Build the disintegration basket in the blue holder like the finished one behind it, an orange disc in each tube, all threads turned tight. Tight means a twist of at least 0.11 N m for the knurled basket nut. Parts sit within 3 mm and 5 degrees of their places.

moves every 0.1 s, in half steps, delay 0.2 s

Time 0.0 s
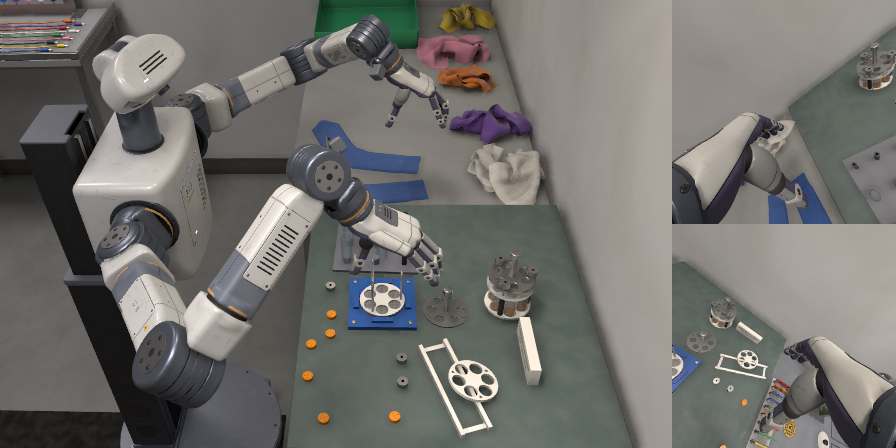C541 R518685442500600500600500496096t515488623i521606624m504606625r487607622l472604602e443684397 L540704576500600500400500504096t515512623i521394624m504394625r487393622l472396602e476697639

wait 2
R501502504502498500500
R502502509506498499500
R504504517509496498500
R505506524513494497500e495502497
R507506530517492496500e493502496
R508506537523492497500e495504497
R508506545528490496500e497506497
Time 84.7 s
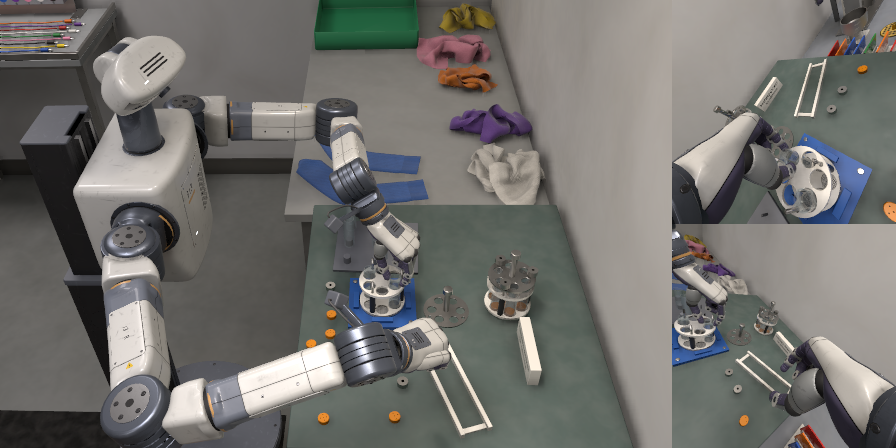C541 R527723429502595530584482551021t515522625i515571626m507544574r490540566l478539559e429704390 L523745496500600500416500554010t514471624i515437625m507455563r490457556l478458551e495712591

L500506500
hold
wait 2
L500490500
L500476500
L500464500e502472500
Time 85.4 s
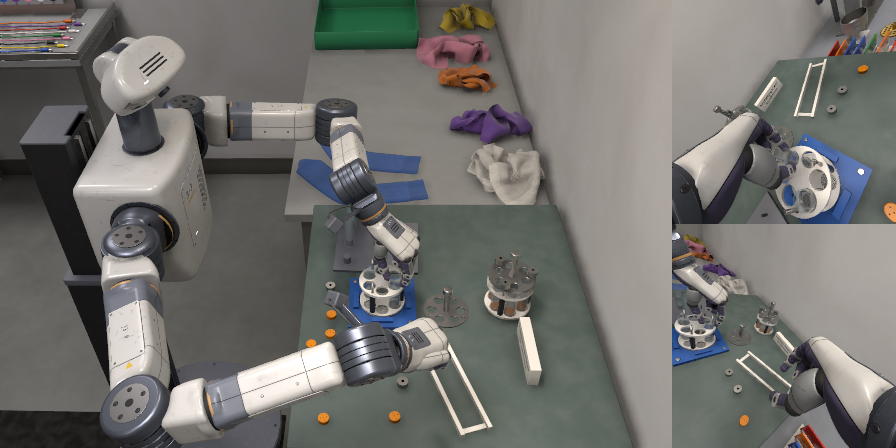C541 R526723429502595530584482551021t515522625i515571626m507544574r490540566l478539559e429704390 L523745496500600500416500554010t514471624i515437625m507455563r490457556l478458551e495712591

L498462500e502470500
L500462500e501478496
L500464500e501482496
L500462500
L500464500
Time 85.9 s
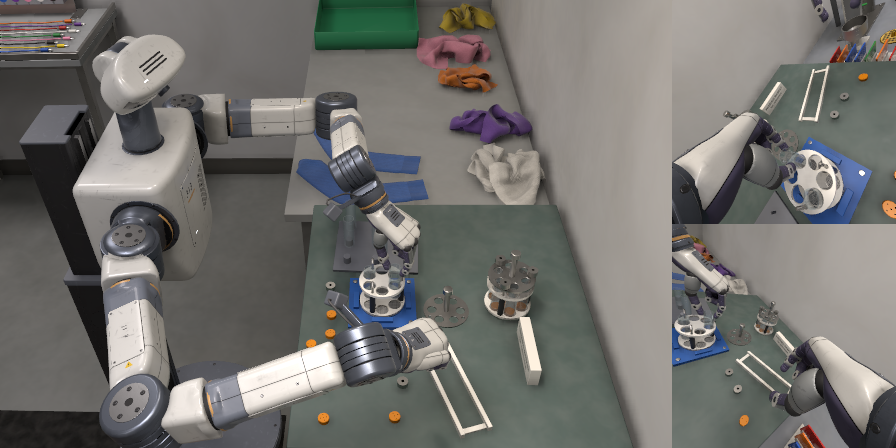C541 R527723429502595530584482551021t515522625i515571626m507544574r490540566l478539559e429704390 L523736496500600499416500554010t514471624i515437625m507455563r490457556l478458551e496707591

L500464500
L500470500
L500484500
L500494500
hold
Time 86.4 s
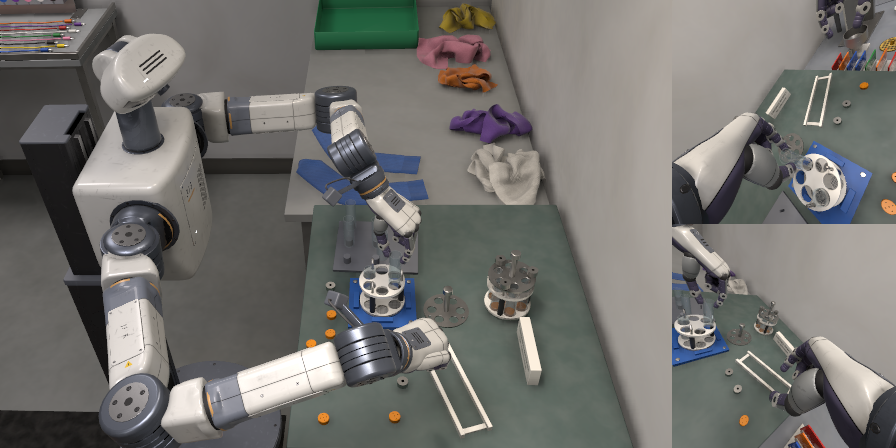C541 R527723429502595530584482551021t515522625i515571626m507544574r490540566l478539559e429703390 L523728496500600499416500554010t514471624i515437625m507455563r490457556l478458551e496702590

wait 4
L500502500
L500508500498500500500
L500512500498500498500
L500514500498500498500
L500512500
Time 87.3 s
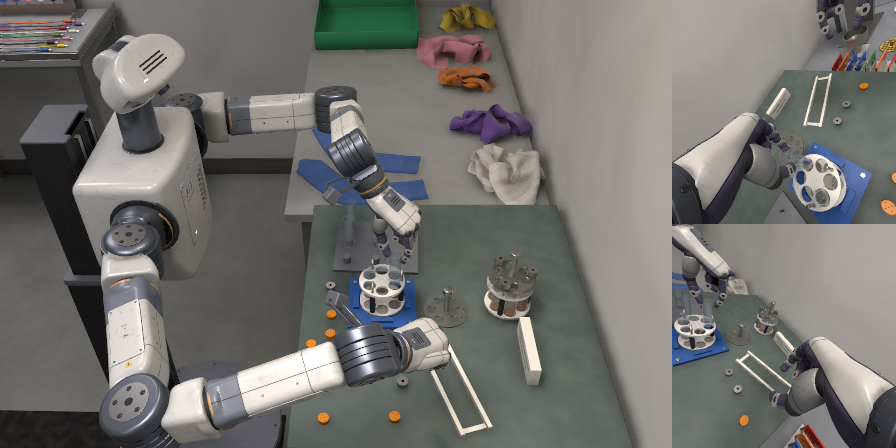C541 R527723429502595530584482551021t515522625i515571626m507544574r490540566l478539559e429703390 L523729496500600499416500554010t514471624i515437625m507455563r490457556l478458551e496703590

L500512500
L500510500
L500508500
Lt503488497
hold
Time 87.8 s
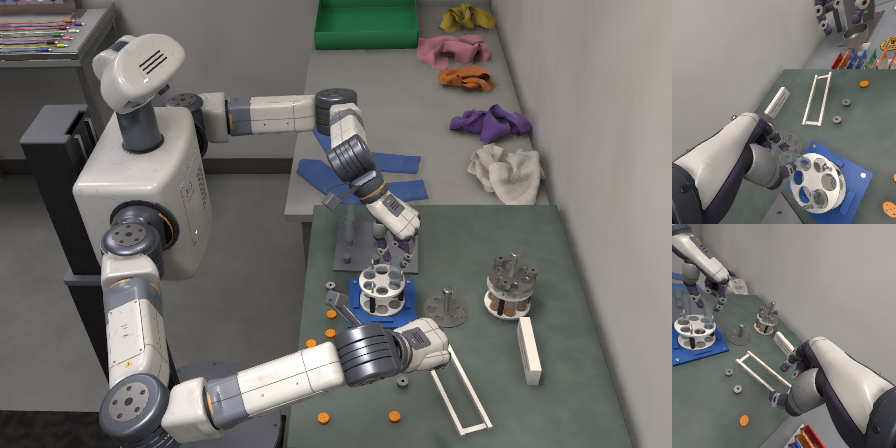C541 R527723429502595530584482551021t515522625i515571626m507544574r490540566l478539559e429703390 L523732496501600499416501554010t514471624i515437625m507455563r490457556l478458551e496705591

hold
L500514500
L500528500
L500538500
L500538502
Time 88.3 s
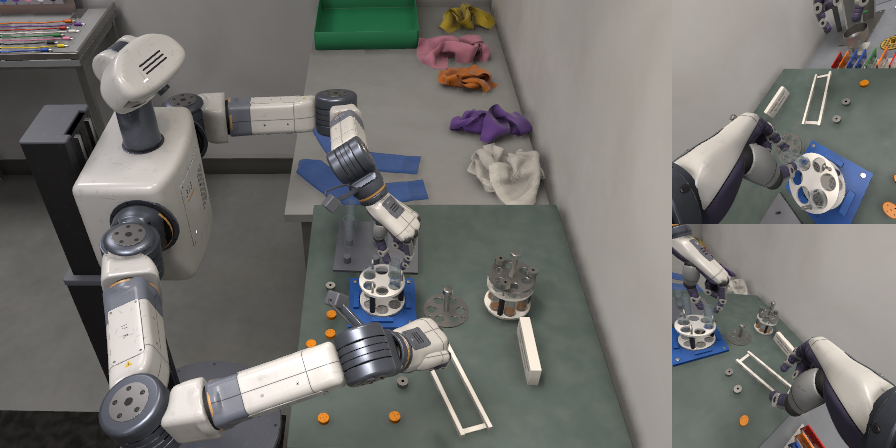C541 R527723429502595530584482551021t515522625i515571626m507544574r490540566l478539559e429703390 L523734496501600499416501554010t516471624i515437625m507455563r490457556l478458551e496705591

L500538500
L500538500
L500532500
L500526500
L498516500t500487496i502512496
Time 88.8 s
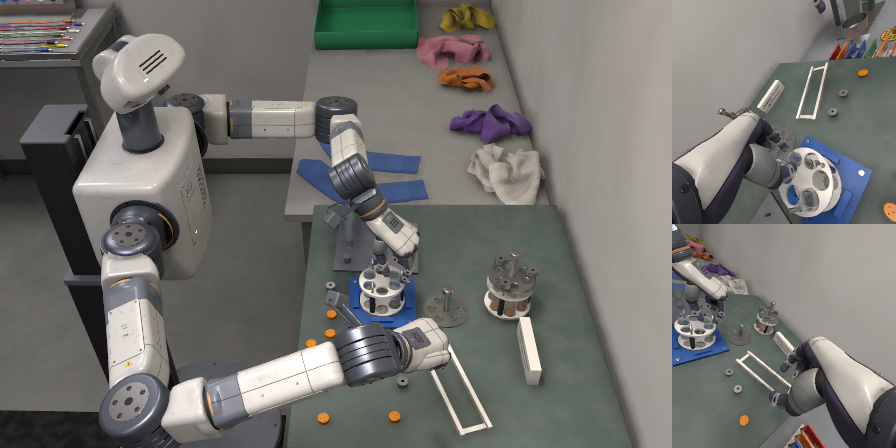C541 R527723429502595530584482551021t515522625i515571626m507544574r490540566l478539559e429703390 L523743496501600499416501554010t516471624i515437625m507455563r490457556l478458551e495711592

hold
hold
hold
hold
L500498500
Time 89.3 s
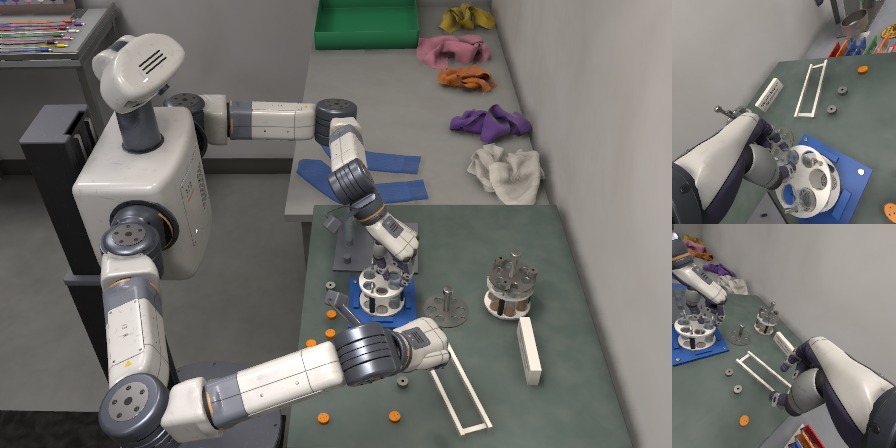C541 R526723429502595530584482551021t515522625i515571626m507544574r490540566l478539559e429703390 L523745496501600498416502554010t514471624i515436625m507455563r490457556l478458551e495713592

L500494500
L500492498
L500492498e502486502
L500496500e502488502
L500500502e500500500
L500504500e500504502
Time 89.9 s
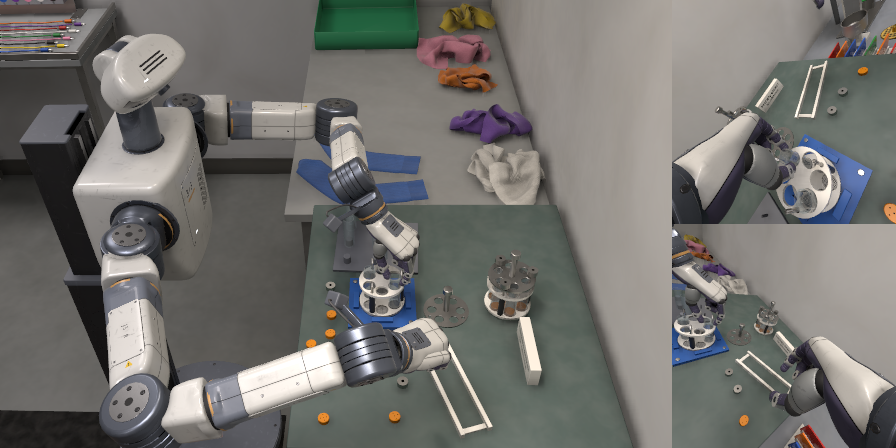C541 R527723429502595530584482551021t515522625i515571626m507544574r490540566l478539559e429703390 L523744496501600498416501554010t514471624i515436625m507455563r490457556l478458551e495712592

L500506500
L500510500t503488497
L500506500
hold
L500502500
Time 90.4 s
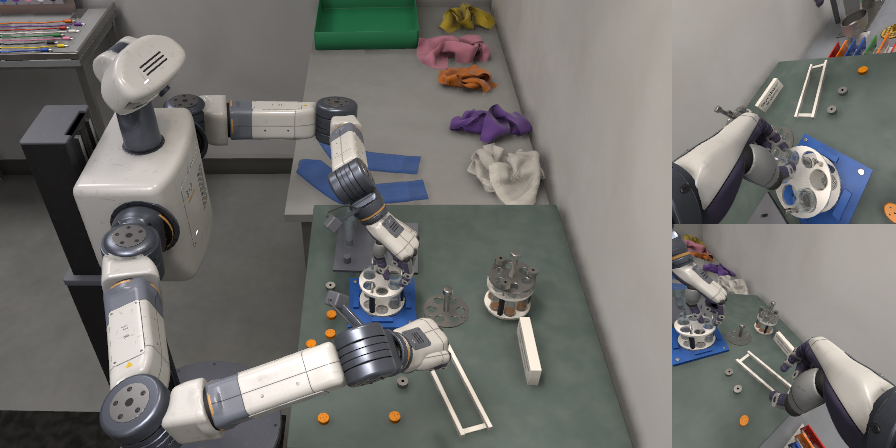C541 R527723429502595530584482551021t515522625i515571626m507544574r490540566l478539559e429704390 L523745496501600498416501554010t514471624i515437625m507455563r490457556l478458551e495712592

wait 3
Lt500494499i501506499
Lt500499500i500501500
Lt500502500i500498500
Lt500504500i500496500
Lt500507500i500492500m500500502r500501502l500501501
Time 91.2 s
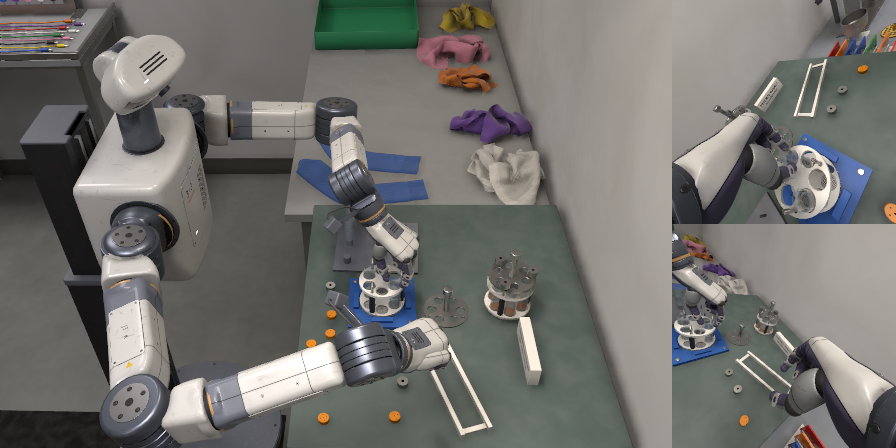C541 R527723429502595530584482551021t515522625i515571626m507544574r490540566l478539559e429704390 L523746496501600498416501554012t515472624i515435625m507455563r490457556l478458551e495712592

Lm500501507r500503503l501502505
Lm500502507r500502506l500501504
Lm499501507r500501504l501502504
Lm499500505l500501504
Lr500500502l501501504
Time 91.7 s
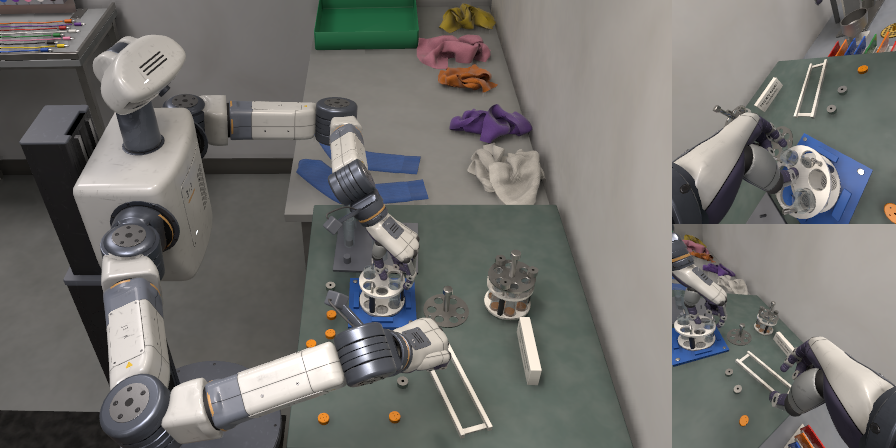C541 R527723429502595530584482551021t515522625i515571626m507544574r490540566l478539559e429704390 L523746496501600498416501554022t515479624i515427625m507457569r490460560l478460555e495712592

L500498500m500500502r500500502l500500503
L500496500r500500502
L500484502500498500500m500500501r500500502
L499462506r500500502
L497446524500494500500r500500502
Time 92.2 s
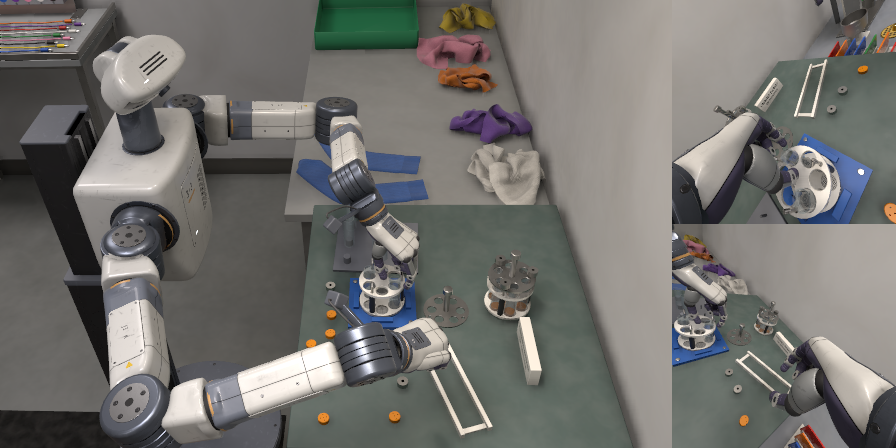C541 R527723429502595530584482551021t515522625i515571626m507544574r490540566l478539559e429704390 L523745496501600499416501554023t515479624i515427625m506457574r490460564l478461559e495712592

L493444556500492500500
L491458586502488500500
L490474606502488500500
L489492610502488502500e476496597
Re500496500 L487504612502488502500
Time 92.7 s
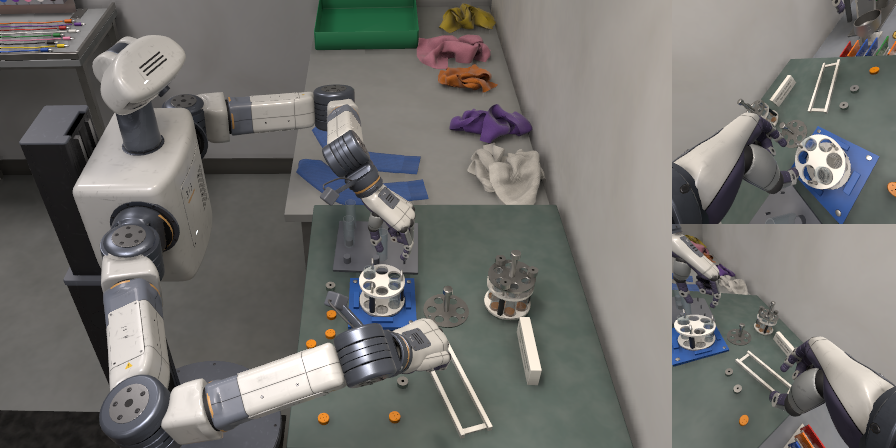C541 R527723429502595531584482551021t515522625i515571626m507544574r490540566l478539559e429704390 L522734508501600499412501548023t515479624i515427625m506457574r490460566l478461559e495707599

L489516602502488500500
L491532584502490500500
L493542556502492502500
L496538526
L501526506
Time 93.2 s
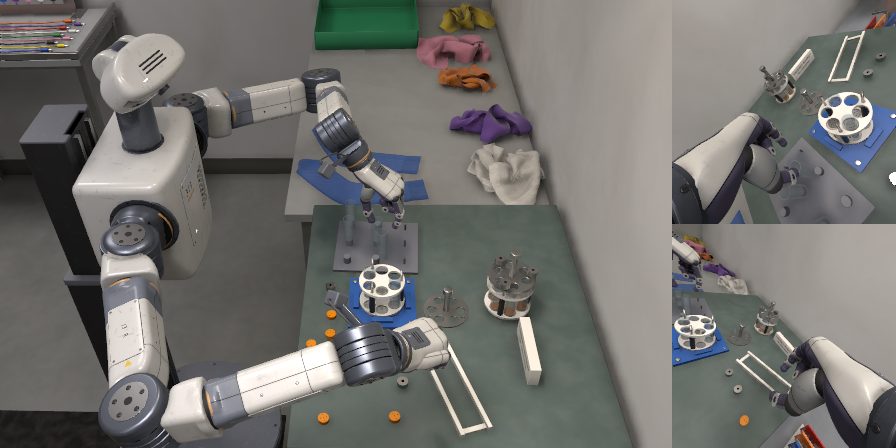C541 R526723429502595530584482551021t515522625i515571626m507544574r490540566l478539559e429703390 L519738532500600500408501539023t515479624i515427625m506457574r490460566l478461559e487708622

L500514498
hold
hold
L500500500
hold
hold
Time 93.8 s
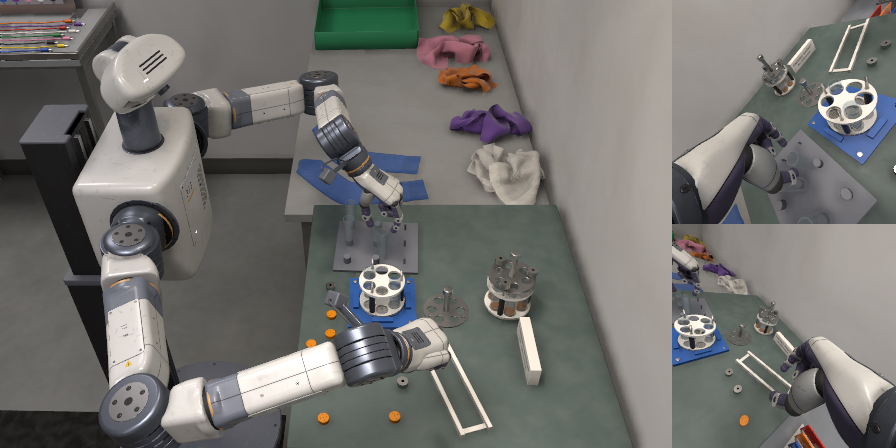C541 R527723429502595530584482551021t515522625i515571626m507544574r490540566l478539559e429703390 L519742534500600500408500538023t515479624i515427625m506457574r490460566l478461559e485711625

hold
L500512500
L500526500
L500530500
L500522500
L500510500
hold
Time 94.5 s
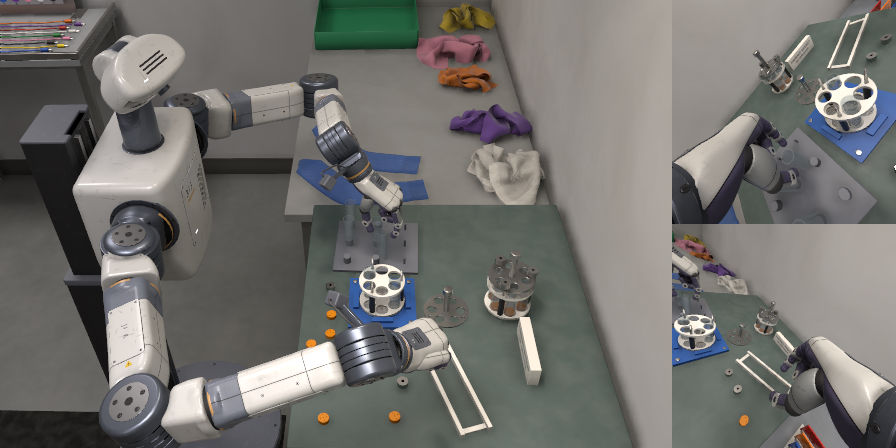C541 R527723429502595530584482551021t515522625i515571626m507544574r490540566l478539559e429703390 L519746534500600500408500538023t515479624i515427625m506457574r490460566l478461559e485713625

hold
Lt500495500i500505500
hold
Li500505500
Lt500496500i500506500
Lt500496500
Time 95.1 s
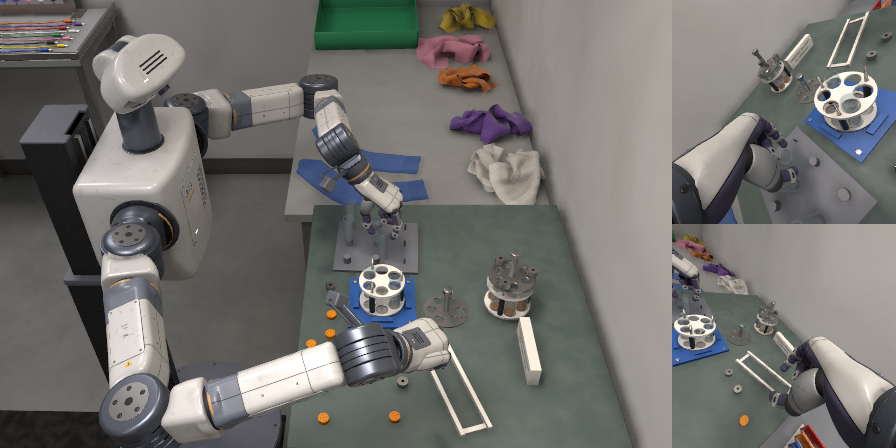C541 R527723429502595530584482551021t515522625i515571626m507544574r490540566l478539559e429703390 L519747534500600500408500538018t515476624i515430626m506457574r490460566l478461559e485714625

Lt500496500i500506500
Lt500499500i500501500
Lt500496499i500506498
Lt500491498i501510497m500500497r500500497l501500498
Lt501487496i502513496
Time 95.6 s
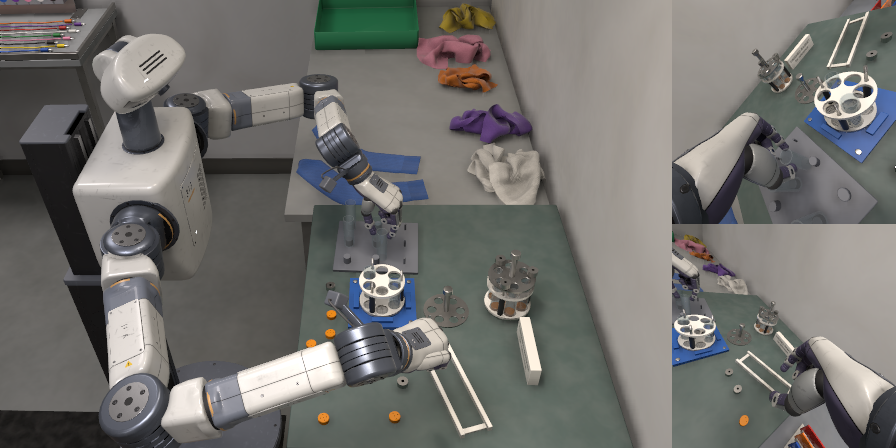C541 R527723429502595530584482551021t515522625i515571626m507544574r490540566l478539559e429703390 L519747534500600500408500538012t515473625i515435626m506457574r490460566l478461559e485714625

Lm500500497r500500497l501499497
Lt501486496i502513496m500500497r500500497
Lt501489497i501511497m500500497r500500497l501500498
Lt501493499i501507499m500500497r500500497l500500498
Lt501495499i501506499m500500497r500500497l500500498
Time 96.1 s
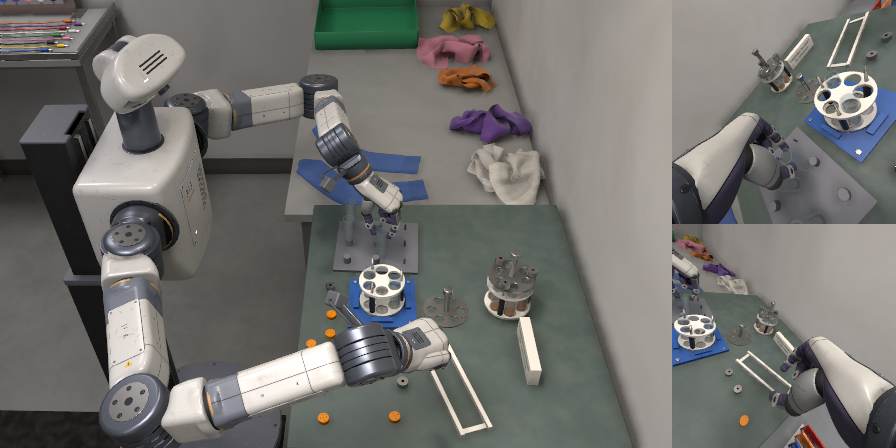C541 R527723429502595530584482551021t515522625i515571626m507544574r490540566l478539559e429703390 L519747534500600500408500538010t515471624i515437625m506456569r490460561l479460556e485714625

Lt500495499m500500497r500499498
L500492500m500499498l500499499
L500474500r499498499
L500456500500502498500
L500448498500506498500
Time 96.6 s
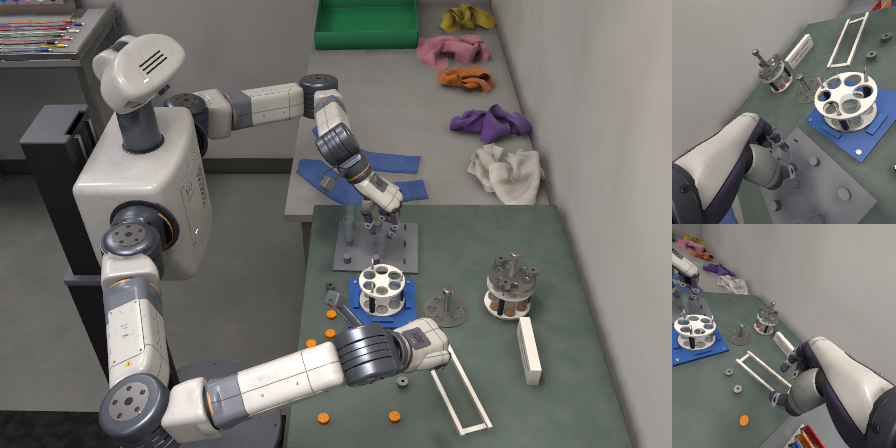C541 R527723429502595530584482551021t515522625i515571626m507544574r490540566l478539559e429703390 L519746534500600500408500538011t515472624i516436626m506456566r491459559l479460553e485714625

L500444492500514500500
L500436482500524500500
L498434465500534500500
L496436444500540500500
L496446427500542502500
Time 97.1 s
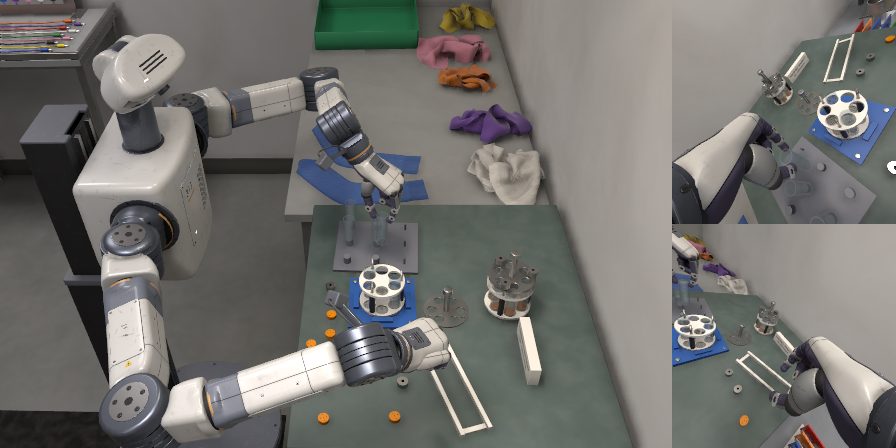C541 R527723429502595530584482551021t515522625i515571626m507544574r490540566l478539559e429703390 L519732532500600500413500549011t515472624i516436626m506455566r490458558l478459553e486708624

L496456419500542500500e526476438
Re498496498 L497470415500542500500e523480434
L496476411498542500500
L496486409498542500500
L496494409498542500500t501493499
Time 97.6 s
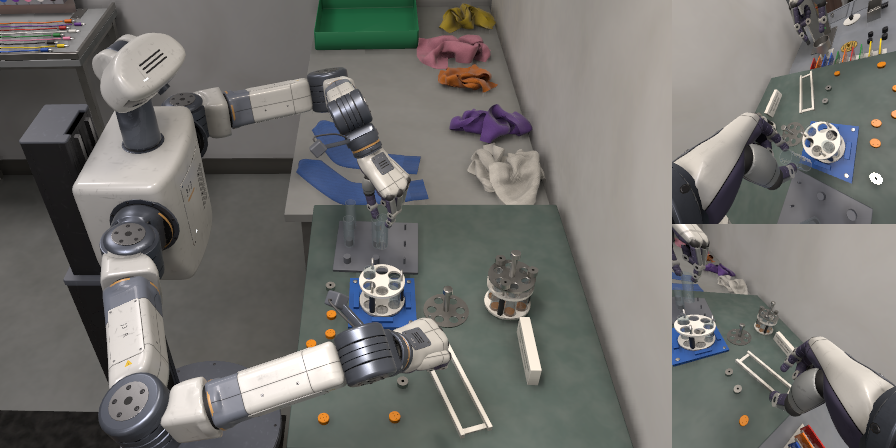C541 R527723429502595530584482551021t515522625i515571626m507544574r490540566l478539559e429703390 L518721513500600501436499576011t515472624i516436626m506455566r490458558l478459553e492702611

L496510417500540500500t501492498i501508497
L497530432500536500500t501491498i501510497m500500499r500499499l500500499
L498542456500528500500t501489497i501511497m500500498l500499498
L499542479498518500500t501488497r500499498
L499528496t500492498i501508498
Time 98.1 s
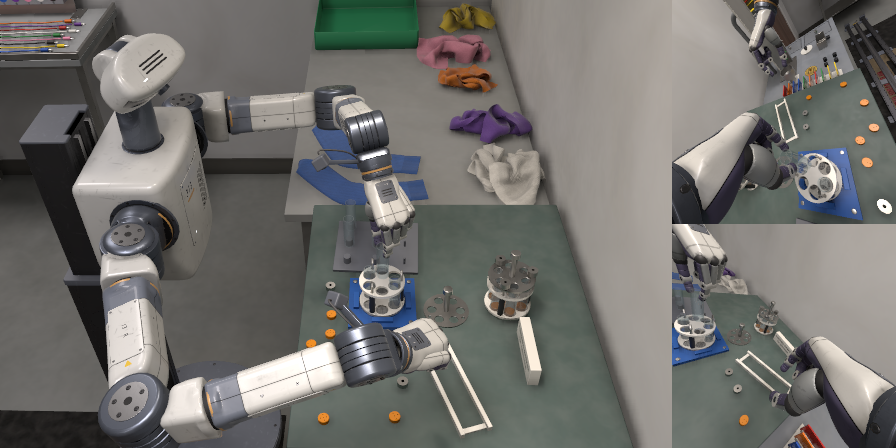C541 R527723429502595530584482551021t515522625i515571626m507544574r490540566l478539559e428703390 L517723493500600501465499594011t515472624i515437625m506455565r490457558l478459553e496703593

L500514502t500495499i501506499r500501500
Li501506498m500500501r500501501l501501501
Lm500500502r500501502
Ll501501502
hold
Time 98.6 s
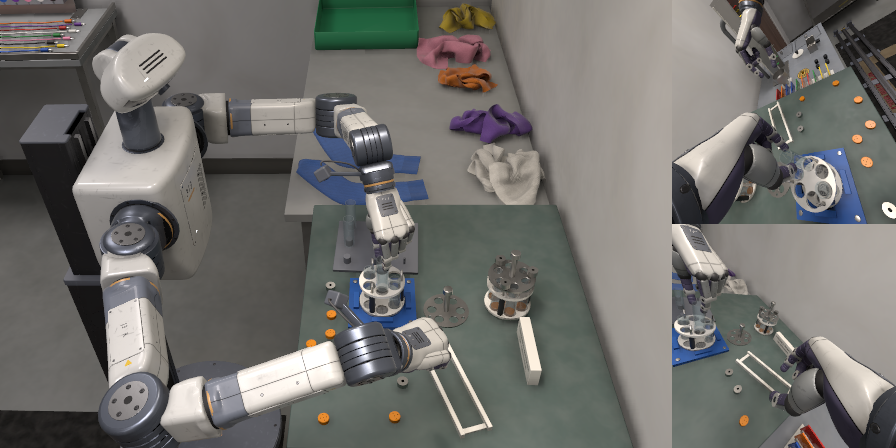C541 R527723429502595530584482551021t515522625i515571626m507544574r490540566l478539559e428703390 L517728492500600500470500595011t515472624i515436626m506456564r490458557l478459552e496707591

hold
L500500500
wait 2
L500502500
L500508500502500502500
L500512500
L500512498502500502500
L500512498
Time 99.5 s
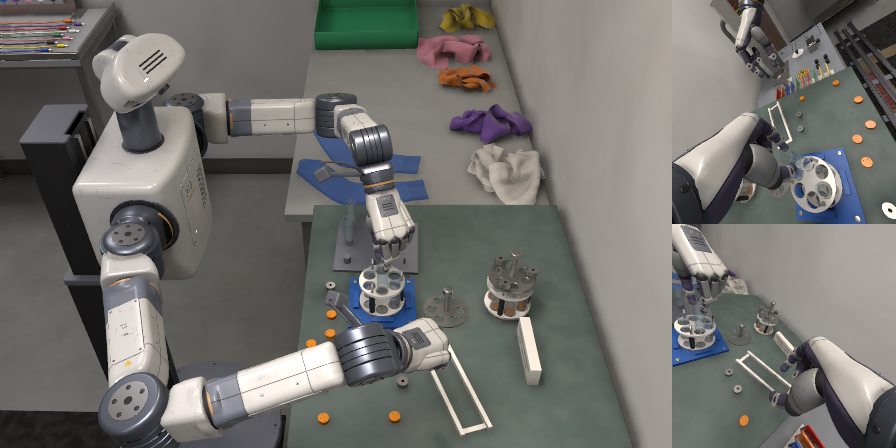C541 R527723429502595530584482551021t515522625i515571626m507544574r490540566l478539559e428703390 L517729492500600500470500595011t515472624i515436625m506456565r490458559l479459553e496707591

L500512500
L500512500
L500508500
hold
hold
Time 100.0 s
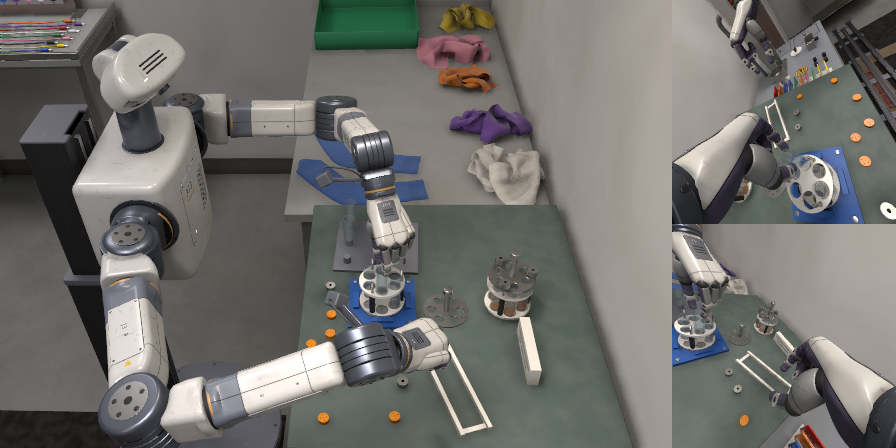C541 R527723429502595530584482551021t515522625i515571626m507544574r490540566l478539559e428703390 L517732492499600501470499595011t515472624i515436625m506456565r490458559l479459553e495709591

hold
L500514502
L500528502
L500538500
L500538500e499512504
L500538500
